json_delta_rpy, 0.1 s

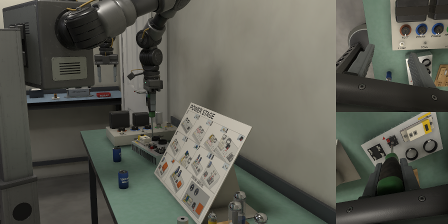R 447 -71 220, 0 0 -100, 40 92 0, 29. L 438 271 312, 0 0 -100, 82 -57 0, 60. Base. Camera -441 -1248 490, 63 76 -19, 77 -64 -1

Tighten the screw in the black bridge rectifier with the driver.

{"right": {"grip": 0.00}}
